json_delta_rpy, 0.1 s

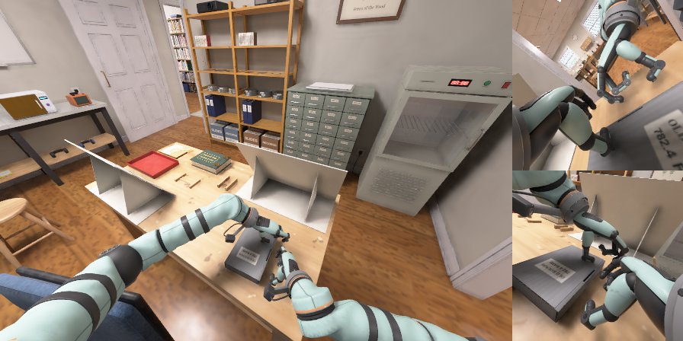R 408 7 34, 20 51 -84, 98 -18 12, 28, tips 12 11 90, 13 67 91, 5 37 63. L 480 0 46, -1 -34 -94, 4 94 -34, 25, tips 13 -13 91, 13 -65 92, 5 -37 62. Base. Camera 157 13 574, 80 12 -59, 14 -99 -2

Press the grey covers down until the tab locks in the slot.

{"right": {"position": {"x": -1.9, "y": -5.2, "z": 8.3}, "grip": 0.39}, "left": {"position": {"x": -1.7, "y": 2.1, "z": 10.0}, "grip": 0.35}}
